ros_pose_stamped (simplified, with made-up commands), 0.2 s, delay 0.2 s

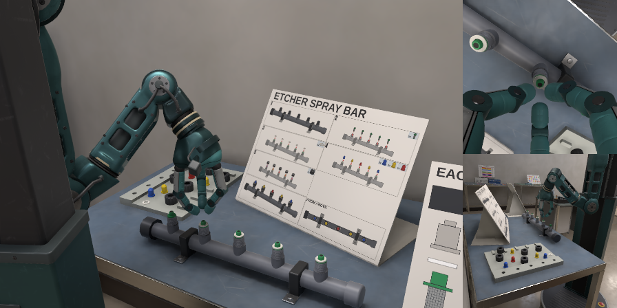R 193 -218 124, 0 0 -100, 35 94 0, 12, tips 0 -14 152, 13 7 153, -13 7 152. Base. Camera -610 -416 556, 92 15 -37, 14 -99 -6
pose: {position: {x: 0.1930, y: -0.2180, z: 0.1237}, orientation: {x: -0.178, y: -0.984, z: -0.002, w: 0.002}}
gripper: {position: 0.0124}
thumb: {thumb_x: 0.0000, thumb_y: -0.0143, thumb_z: 0.1520}
index: {index_x: 0.0127, index_y: 0.0073, index_z: 0.1525}
middle: {middle_x: -0.0126, middle_y: 0.0073, middle_z: 0.1523}
base: {forward: 0.0000, left: 0.0000, turn_left: 0.000}

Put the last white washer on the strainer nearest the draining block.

pose: {position: {x: 0.2005, y: -0.2106, z: 0.1297}, orientation: {x: -0.152, y: -0.988, z: -0.002, w: 0.003}}
gripper: {position: 0.0138}
thumb: {thumb_x: 0.0000, thumb_y: -0.0153, thumb_z: 0.1520}
index: {index_x: 0.0137, index_y: 0.0073, index_z: 0.1525}
middle: {middle_x: -0.0129, middle_y: 0.0071, middle_z: 0.1523}
base: {forward: 0.0001, left: 0.0001, turn_left: 0.000}
